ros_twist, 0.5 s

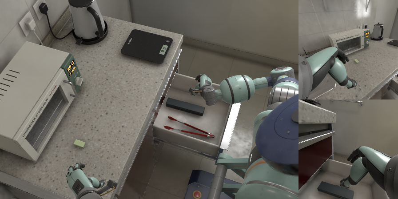R 416 -483 633, 45 -16 -88, -3 -99 16, 70, tips 15 4 124, 21 89 125, 4 89 125, -12 90 122. L 585 204 974, 4 -48 -88, -97 21 -16, 70, tips 15 -4 124, 21 -89 125, 4 -90 126, -12 -90 122. Camera 223 455 1987, 24 -49 -84, -93 -36 -5

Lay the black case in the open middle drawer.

right_twist: {linear: {x: -0.003, y: 0.001, z: 0.014}, angular: {x: 0.00, y: 0.00, z: 0.00}}
right_gripper: {position: 0.070}
right_thumb: {thumb_x: 0.000, thumb_y: 0.000, thumb_z: 0.000}
right_index: {index_x: 0.000, index_y: 0.000, index_z: 0.000}
right_middle: {middle_x: 0.000, middle_y: 0.000, middle_z: 0.000}
right_ring: {ring_x: 0.000, ring_y: 0.000, ring_z: 0.000}
left_twist: {linear: {x: 0.000, y: 0.000, z: 0.000}, angular: {x: 0.00, y: 0.00, z: 0.00}}
left_gripper: {position: 0.071}
left_thumb: {thumb_x: 0.000, thumb_y: 0.000, thumb_z: 0.000}
left_index: {index_x: 0.000, index_y: 0.000, index_z: 0.000}
left_middle: {middle_x: 0.000, middle_y: 0.000, middle_z: 0.000}
left_ring: {ring_x: 0.000, ring_y: 0.000, ring_z: 0.000}
